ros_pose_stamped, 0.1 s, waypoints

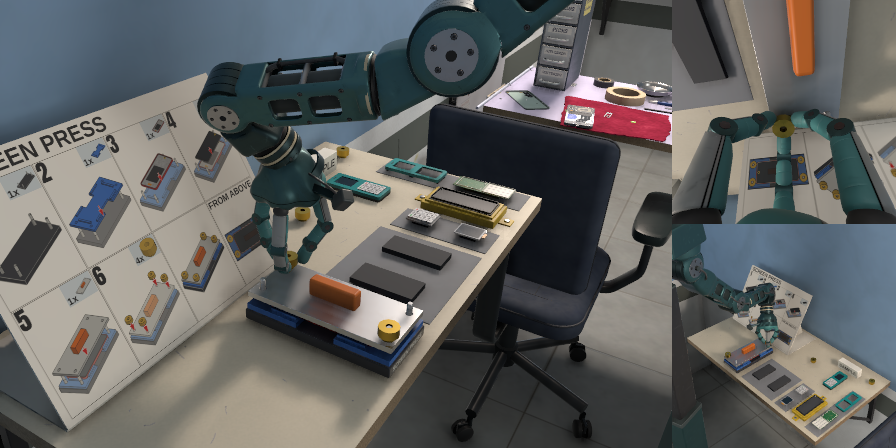R 502 -60 904, 1 0 -100, 86 51 1, 22, tips 0 -20 152, 16 9 152, -17 10 151. Base. Camera 312 689 1392, 14 -86 -49, -98 -18 3
pose: {position: {x: 0.5024, y: -0.0605, z: 0.9041}, orientation: {x: 0.493, y: 0.870, z: 0.003, w: 0.004}}
gripper: {position: 0.0216}
thumb: {thumb_x: 0.0000, thumb_y: -0.0196, thumb_z: 0.1518}
index: {index_x: 0.0160, index_y: 0.0092, index_z: 0.1517}
middle: {middle_x: -0.0166, middle_y: 0.0096, middle_z: 0.1511}
base: {forward: 0.0000, left: 0.0000, turn_left: 0.000}

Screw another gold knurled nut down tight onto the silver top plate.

pose: {position: {x: 0.5023, y: -0.0603, z: 0.9042}, orientation: {x: 0.708, y: 0.707, z: 0.004, w: 0.001}}
gripper: {position: 0.0075}
thumb: {thumb_x: 0.0000, thumb_y: -0.0118, thumb_z: 0.1486}
index: {index_x: 0.0064, index_y: 0.0034, index_z: 0.1467}
middle: {middle_x: -0.0088, middle_y: 0.0047, middle_z: 0.1471}
